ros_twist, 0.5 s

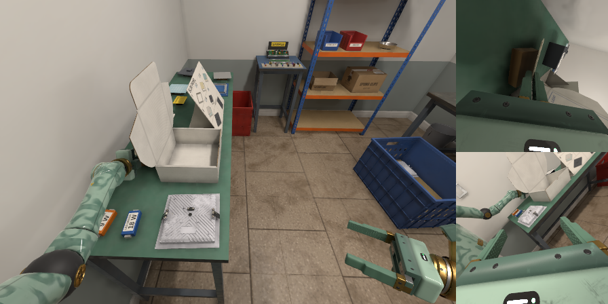R 321 -265 191, 48 85 -19, 78 -52 -35, 110. L 689 405 66, 87 5 -49, 49 3 87, 4. Base. Camera 139 3 611, 74 3 -67, 4 -100 0

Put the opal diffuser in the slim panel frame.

right_twist: {linear: {x: 0.000, y: 0.000, z: 0.000}, angular: {x: 0.00, y: 0.00, z: 0.00}}
right_gripper: {position: 0.110}
left_twist: {linear: {x: -0.032, y: 0.020, z: 0.119}, angular: {x: -0.06, y: -0.04, z: 0.02}}
left_gripper: {position: 0.000}
cmd_vel: {linear: {x: -0.001, y: 0.000}, angular: {z: 0.002}}
